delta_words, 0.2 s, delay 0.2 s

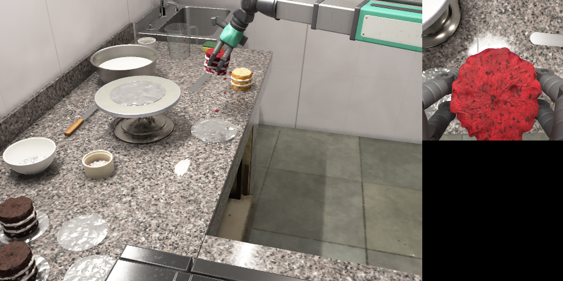R 18 594 1436, -46 88 12, 24 0 97, 57, tips 18 -37 146, 18 36 147, -18 39 147, -18 -37 147. Camera 1632, 0 55 84, 100 0 0

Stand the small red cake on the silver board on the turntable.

R left 89 up 4 near 42 ccw 4 tipleft 2 close 14t500502500i500497499m500497500r500503499
